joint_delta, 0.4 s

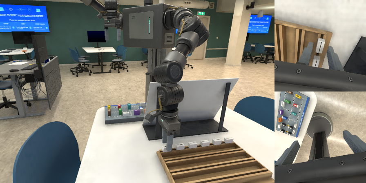R joints 120 15 -80 143 -76 31 -135, 301 -100 455, 0 0 -100, 0 -100 0, 110. L joints 77 40 -124 51 -49 16 -107, 562 508 67, 0 0 -100, -61 -80 0, 36. Torso joints 829. Base. Camera 1064 794 479, -71 -63 -32, -66 75 0

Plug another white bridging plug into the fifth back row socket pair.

L476485498466517511496500 B500500500
